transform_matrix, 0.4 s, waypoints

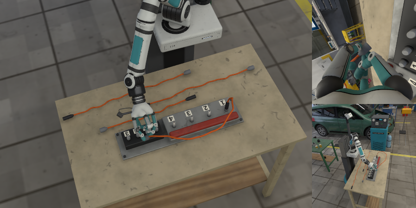R 605 -302 950, 78 -1 -62, -28 89 -36, 13, tips 0 -21 151, -19 6 94, 7 10 143, -4 10 143, -26 -9 108. Base. Camera 1511 -444 2618, -53 11 -84, 27 96 -4
matrix: -0.556 -0.276 0.784 0.605 -0.456 0.890 -0.010 -0.302 -0.695 -0.363 -0.621 0.950; gripper: 0.013; thumb: 0.000 -0.021 0.151; index: -0.019 0.006 0.094; middle: 0.007 0.010 0.143; ring: -0.004 0.010 0.143; little: -0.026 -0.009 0.108
base: 0.000 0.000 0.000

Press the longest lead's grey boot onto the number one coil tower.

matrix: -0.457 -0.078 0.886 0.567 -0.229 0.973 -0.033 -0.273 -0.859 -0.218 -0.463 0.945; gripper: 0.000; thumb: 0.000 0.005 0.137; index: -0.020 0.007 0.093; middle: -0.003 -0.003 0.132; ring: 0.003 -0.003 0.134; little: -0.026 -0.008 0.109
